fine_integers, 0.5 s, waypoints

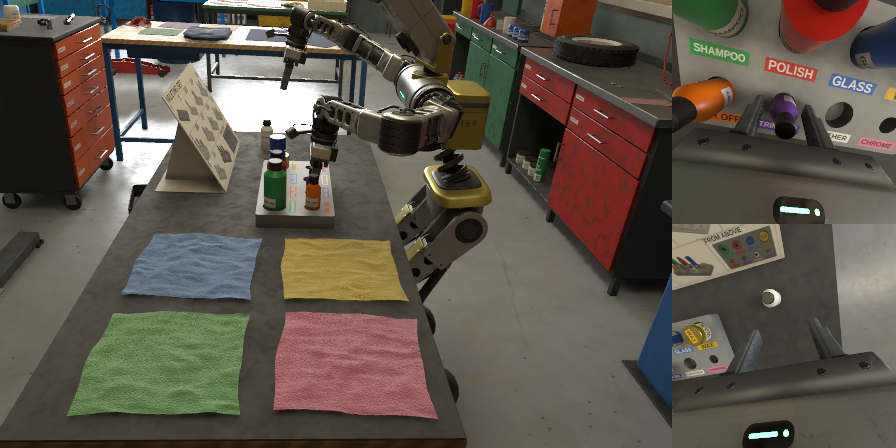R 456 -229 1037, 25 0 -97, -1 -100 0, 66. L 371 221 881, 18 0 -98, -1 -100 0, 52. Base. Camera 422 1596 1474, -8 -89 -46, -100 6 6
45583,-22923,103679,31140,-117,4032,6622,37100,22113,88141,-31286,140,-2812,5249,0,0,0

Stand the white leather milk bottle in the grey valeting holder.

49934,-19988,94331,31318,-152,2809,6622,37116,23327,97446,-31314,134,-2937,5248,-14,-1,-2
